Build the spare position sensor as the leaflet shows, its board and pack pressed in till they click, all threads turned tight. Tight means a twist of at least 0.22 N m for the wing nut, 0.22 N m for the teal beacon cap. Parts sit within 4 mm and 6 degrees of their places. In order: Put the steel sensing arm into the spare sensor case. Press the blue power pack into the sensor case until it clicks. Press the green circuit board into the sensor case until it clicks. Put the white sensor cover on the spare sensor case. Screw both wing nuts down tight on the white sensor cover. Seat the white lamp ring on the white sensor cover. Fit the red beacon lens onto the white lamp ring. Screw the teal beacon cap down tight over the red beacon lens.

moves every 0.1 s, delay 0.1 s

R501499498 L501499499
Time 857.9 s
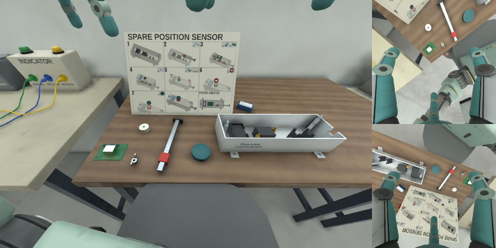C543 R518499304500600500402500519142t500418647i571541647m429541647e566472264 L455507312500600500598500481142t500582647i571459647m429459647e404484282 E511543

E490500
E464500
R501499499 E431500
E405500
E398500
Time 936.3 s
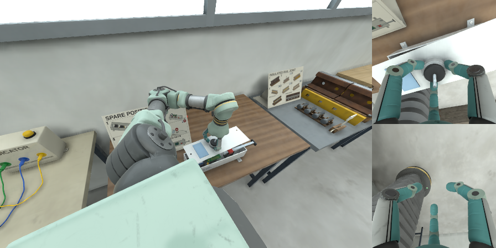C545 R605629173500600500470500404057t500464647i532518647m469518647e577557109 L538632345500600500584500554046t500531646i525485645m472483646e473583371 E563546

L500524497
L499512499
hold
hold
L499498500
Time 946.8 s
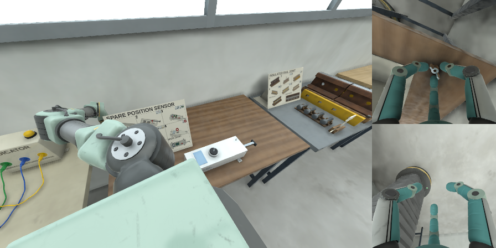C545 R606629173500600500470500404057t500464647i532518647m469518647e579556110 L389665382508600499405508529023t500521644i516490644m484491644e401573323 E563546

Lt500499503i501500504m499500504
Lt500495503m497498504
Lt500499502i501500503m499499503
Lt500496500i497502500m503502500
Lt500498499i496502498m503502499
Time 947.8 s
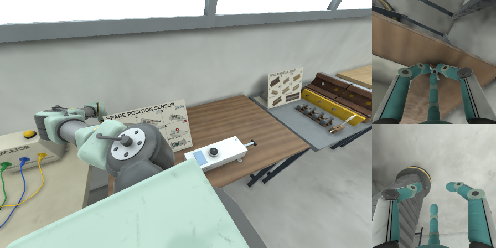C545 R606629173500600500470500404057t500464647i532518647m469518647e579556110 L389665382508600499405508529012t500515646i511493645m488492645e401573323 E563546

Lm506506497
hold
hold
R499497511500497500500t500502499i497499499m503498499 L498486499
R498495524500494500500t500506499i493496498m508495498 L497472499500501500500
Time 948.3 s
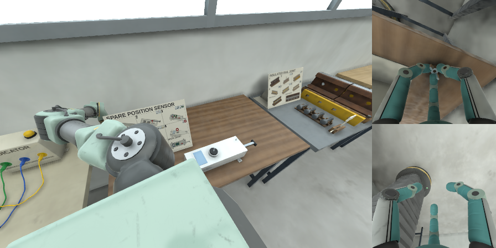C545 R606629173500600500470500404057t500464647i532518647m469518647e579556110 L389665382508600499405508529012t500515646i511493645m489493645e401573323 E563546

R497492539500491500500t500501500i498499500m502498500 L495451499500502500500e491465491
R497490549500489500500i501501501m498501501 L494435498500503500500e489457489
R497489555500487500500 L493422497500505500500e490448486
R496489557500486500500 L492416496500506500500i495506496m505507496e493445486
R495488557500486500500 L492413495500508500500
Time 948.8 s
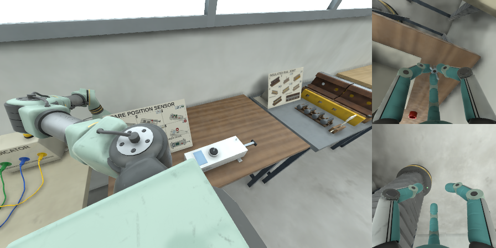C545 R604626190501600499484500401053t500466646i530518647m470517647e593552121 L387643381508600499406508533012t500515646i511493645m488493645e397560319 E563546

R494488557501486500500 L494414494500508500500
R492488557501486500500 L502415495500508500500
R490488556501486501500 L515417497500507500500
R488488556500486501500 L533425500500504501500e509450491
R486488556500486501500 L551436502500502502500
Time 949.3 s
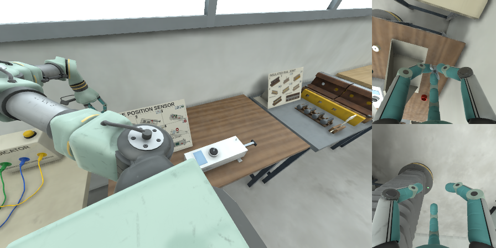C545 R602621214501600500504500400053t500465646i530518647m470517647e611546144 L387609380507600498410507542011t500515646i511494645m488493645e398536314 E563546

R484487555500486500500e522487564 L564447504500500502500t500491496i496506497m504506497
R482487554501486500500e516487565 L572454505501499503500
R479487553501486500500 L575459505501498503500
R477487552501485500500 L577464503501498503500
R475487551501485500500 L579474496500498502500e514482513
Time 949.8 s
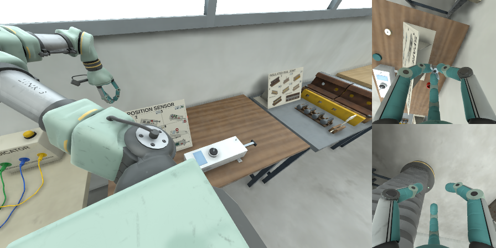C545 R595617236500600499523499403054t500465646i530518647m470517647e619541170 L414588382502600499409502542012t500515646i511494645m488493645e402520313 E563546

R474487551501485500500 L580487489
R473487550500485500500 L576506478500500501500i497505498
R473487549500486500500 L571523470
R475488544500487500500 L565536463501501500500
R479490537501489500500 L561542460501502499500e499524521
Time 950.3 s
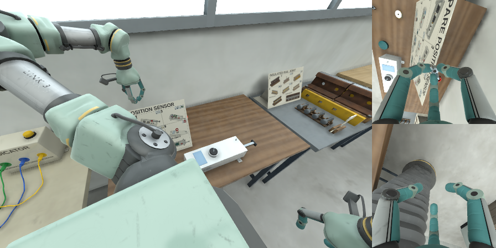C545 R585612257500600499543499410054t500465646i530518647m470517647e620537196 L445589376499600499409499541012t500515646i511494645m488493645e406515318 E563546

R486493523 L560545459e503527529
R492496511 L562544460e511529540
L566541464e521531552
L571537470500498499500i497506498m503507498e532534563
L576531477500496499500e545539571
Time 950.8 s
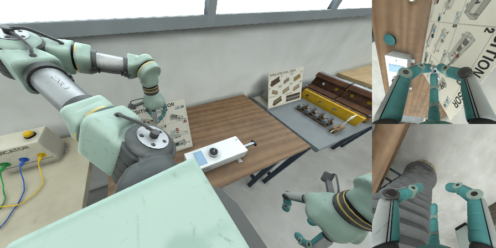C545 R580610265501600500550500413054t500465646i530518647m470517647e618535208 L471607361499600500410499543012t500515646i511494645m488493645e409525330 E563546

L579527483500494499500e557545574
L581524487500493500500
L581522490500493499500
L581520490500493499500
L578519490500493499500
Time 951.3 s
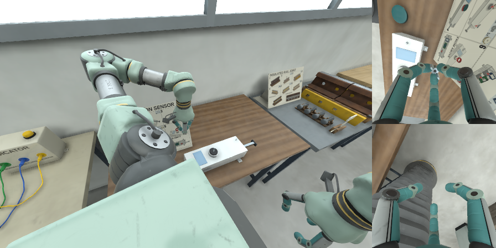C545 R580610265500600500550500413054t500465646i530518647m470517647e617535207 L502618355499600500407499536012t500515646i511494645m488494646e431543359 E563546

L567515491500494500500
L552512493500495500500
L532506495
hold
hold
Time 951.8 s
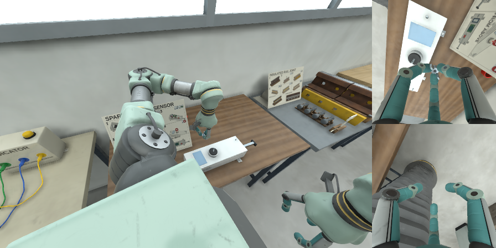C545 R580610265500600500550500413054t500465646i530518647m470517647e617535207 L525624353499600500404499529012t500515646i511494645m488494646e456563371 E563546

hold
hold
hold
hold
R501499498
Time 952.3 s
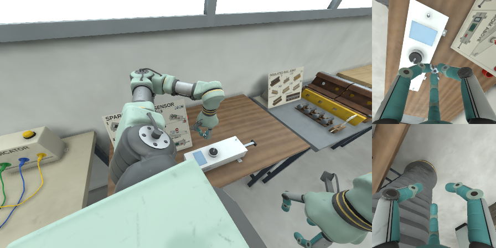C545 R580610265501600500550500413054t500465646i530518647m470517647e617535207 L526624353500600500404500529012t500515646i511494645m488494646e458564371 E563546

R501499497
R501499497
hold
hold
hold
B500499503
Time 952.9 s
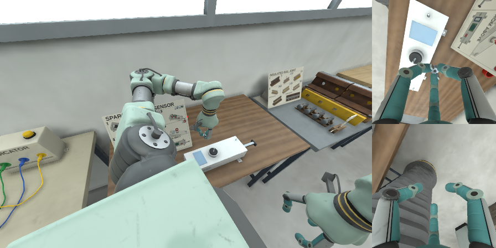C545 R580610265500600500550500413054t500465646i530518647m470517647e617535207 L526624353500600500404500529012t500515646i511494645m488494646e458564371 E563546

Lt500490495i498506498m503507497 B499498509
B498495517
B497493527
R499499497500499500500 B497490536
B496488544
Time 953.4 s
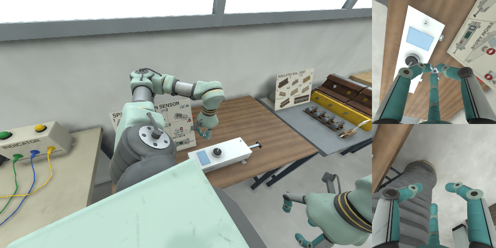C545 R580610264500600500550500413054t500465646i530518647m470517647e616535205 L525624353500600500404500529012t500515646i512494645m488494645e460563372 E563546

B495485552
B494483559
B494481566
B494480571
B494479575
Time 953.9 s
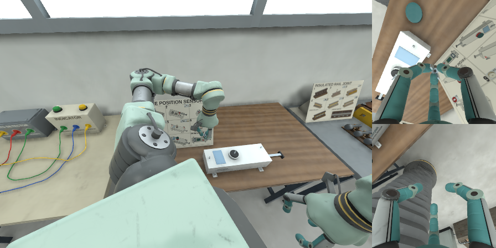C545 R581610264500600500550500414054t500465646i530518647m470517647e616535204 L526624353500600500404500529012t500515646i512494645m488494645e462563373 E563546

R499499499 B493478578
B493478581
B493477583
B493477583
L500499498 B493477581
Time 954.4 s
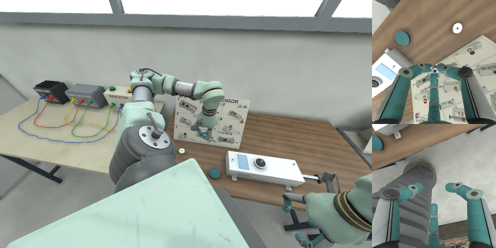C545 R580610264500600500551500414054t500465646i530518647m470517647e616535204 L526624353500600500404500529012t500515646i512494645m488494645e463563374 E563546

B493478579
B493478576
B494480573
B495481567
B495483561
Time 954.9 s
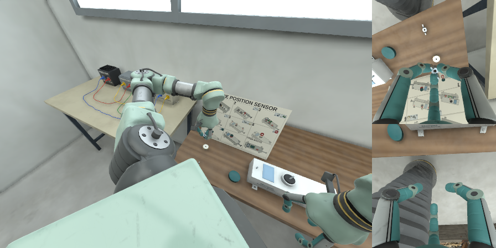C545 R580610265500600500550500414054t500465646i530518647m470517647e617535205 L526624353500600500404500529012t500515646i512494645m488494645e462564374 E563546

B495485554
B495487547
B496489539
B497492530
B498494521
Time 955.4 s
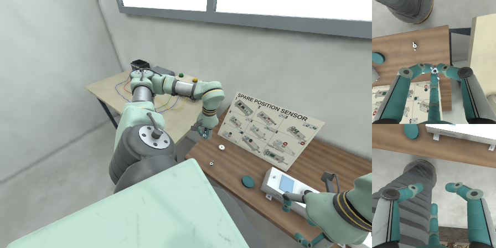C545 R580610265500600500551500414054t500465646i530518647m470517647e617535206 L526624353500600500404500529012t500515646i512494645m488494645e460564373 E563546

B499497512
B501499507
B506500513
B513501527
B519501543
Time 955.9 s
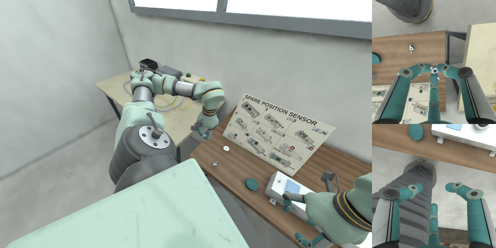C545 R581610265501600500551500414054t500465646i530518647m470517647e617535206 L526624353500600500404500529012t500515646i512494645m488494645e460564372 E563546

B525501555
B529502564
B532503570
B532503571
B530502569
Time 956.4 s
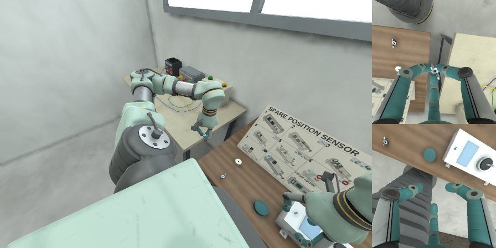C545 R580610265500600500550500414054t500465646i530518647m470517647e614535203 L526624353499600500404500529012t500515646i512494645m488494645e460564372 E563546

B527502562
B523502553
B518501540
B511500525
hold
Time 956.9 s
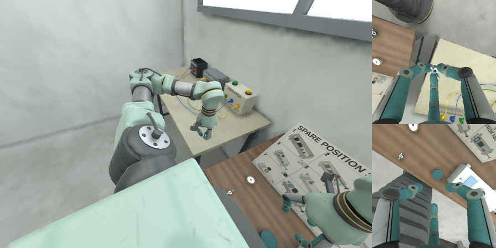C545 R580610264500600500551500414054t500465646i530518647m470517647e616535205 L525624352500600500404500529012t500515646i512494645m488494645e458563370 E563546

hold
hold
hold
hold
hold
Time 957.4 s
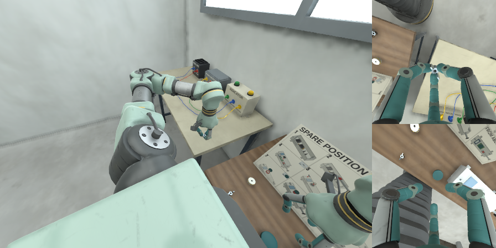C545 R580610265501600500550500414054t500465646i530518647m470517647e618535207 L526624353500600500404500529012t500515646i512494645m488494645e458564372 E563546

hold
hold
hold
hold
E491500
